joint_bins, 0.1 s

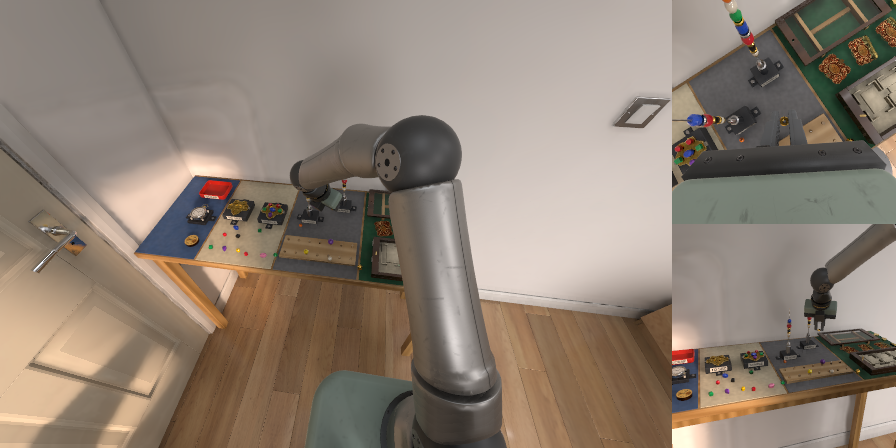R joints -20 40 20 95 -58 47 -77, 597 257 148, 45 -23 -86, -46 -89 0, 12. Torso joints 535. Camera 10 161 742, 65 10 -76, 15 -99 0

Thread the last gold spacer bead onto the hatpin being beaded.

125 131 130 110 136 144 124 20 128
